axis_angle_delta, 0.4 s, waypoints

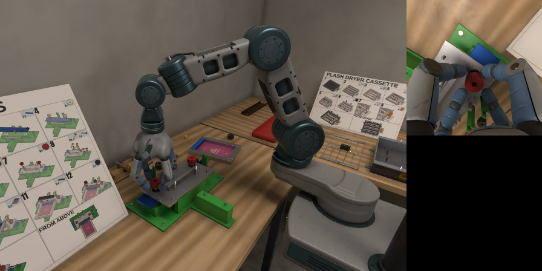R 516 259 107, -1 0 -100, 98 -17 -1, 41, tips 0 -30 158, 30 0 157, 0 30 158, -30 0 158. Base. Camera 78 683 551, 50 -75 -44, -82 -57 5

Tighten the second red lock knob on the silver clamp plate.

position: 0.0 0.0 0.0; rotation: 0.00 0.00 1.00 52.4; gripper: 4.2; index: 0.0 0.0 0.0; middle: 0.0 0.1 0.0; ring: 0.0 0.0 0.0
base: 0.0 0.0 0.0
